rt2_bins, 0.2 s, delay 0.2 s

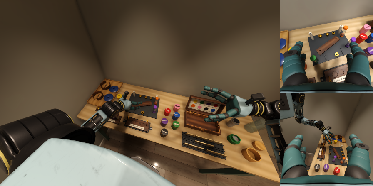R 446 -113 410, -26 96 -12, 95 28 15, 112, tips 19 -66 131, 19 66 131, -19 66 131, -19 -66 131. L 434 264 188, 78 -7 -62, -9 -100 0, 112, tips 19 66 131, 19 -66 131, -19 -66 131, -19 66 131. Base. Camera 120 35 749, 56 30 -78, 47 -88 0

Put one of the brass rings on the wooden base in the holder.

0 128 128 128 128 128 128 0 128 128 128 128 128 128 128 128 128 128 128 128 130 125 131 128 128 128 40 128 119 128 128 137 128 128 137 128 128 119 128 128 128 128
